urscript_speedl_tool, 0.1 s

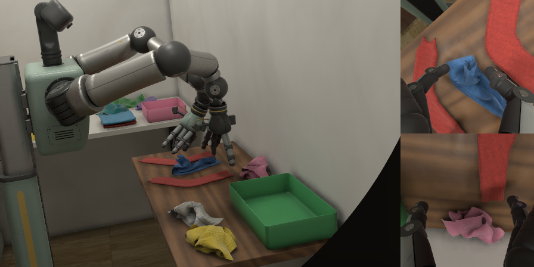R 19 585 1752, 0 100 0, -39 0 92, 126, tips 0 -73 146, 23 102 130, 0 71 148, -23 101 131. L -128 602 1930, -50 87 2, 41 22 88, 54, tips 0 37 145, 23 -102 129, 0 -35 146, -23 -103 129. Base. Camera 686, -3 27 96, 100 9 0

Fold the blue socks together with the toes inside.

speedl(in_tool([-0.002, 0.009, -0.005, -0.01, 0.01, 0.21]), a=5) # right
rq_move(12) # right
set_thumb([0.000, -0.024, -0.011]) # right
set_index([0.000, 0.005, -0.013]) # right
set_middle([0.000, 0.032, -0.013]) # right
set_ring([0.000, 0.011, -0.011]) # right
speedl(in_tool([0.062, 0.003, 0.010, -0.09, -0.19, 0.00]), a=5) # left
rq_move(144) # left
set_thumb([0.000, 0.000, 0.000]) # left
set_index([0.000, 0.000, 0.000]) # left
set_middle([0.000, 0.000, 0.000]) # left
set_ring([0.000, 0.000, 0.000]) # left
set_base([0.000, 0.000, 0.00])
